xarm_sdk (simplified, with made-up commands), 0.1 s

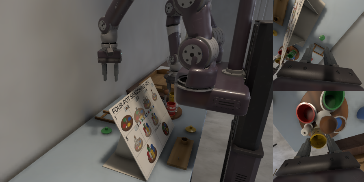R 241 -299 110, -1 0 -100, 99 -14 -1, 53. L 429 121 310, 0 0 -100, 93 37 -1, 38. Base. Camera -21 843 582, 38 -85 -37, -91 -41 1
right.set_servo_cartesian([240.6, -298.6, 110.5, -179.7, 0.1, 82.1])
right.set_gripper_position(477)
left.set_servo_cartesian([429.2, 120.7, 309.7, -179.7, 0.1, 112.0])
left.set_gripper_position(342)
base.move(0.0, 0.0, 0.0)

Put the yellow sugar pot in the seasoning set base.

right.set_servo_cartesian([240.4, -298.3, 95.6, -179.8, 0.1, 82.1])
right.set_gripper_position(441)
left.set_servo_cartesian([429.2, 120.8, 309.6, -179.7, 0.1, 112.0])
base.move(-0.2, 0.0, 0.0)
